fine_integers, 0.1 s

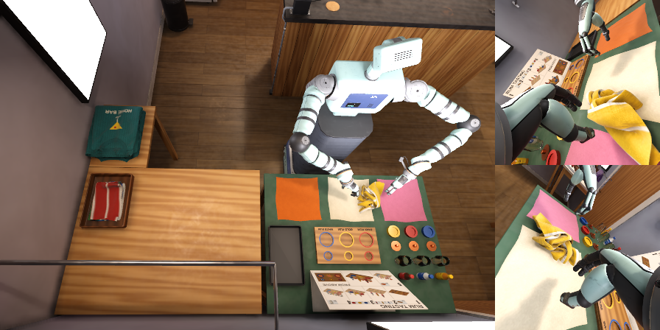R 463 -17 117, -1 0 -100, 54 84 0, 44, tips 12 11 104, 18 67 105, 3 68 105. L 453 205 139, 7 -3 -100, -74 67 -7, 44, tips 12 -11 105, 18 -67 106, 3 -68 106. Base. Camera 872 -626 1495, -37 4 -93, 0 100 4
46290,-1701,11715,-8874,-30074,-16,4393,1232,1122,10421,1823,6735,10546,317,6816,10515,45275,20493,13872,-12525,28226,-801,4375,1217,-1123,10457,1797,-6737,10569,340,-6779,10564,0,0,0

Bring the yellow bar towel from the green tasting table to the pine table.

46293,-1692,11715,-8881,-30074,-10,4391,1245,1163,10420,1818,6706,10548,319,6832,10517,43997,19998,13730,-14036,27024,-1578,4234,1317,-1223,10457,1791,-6675,10572,340,-6691,10564,-6,16,1
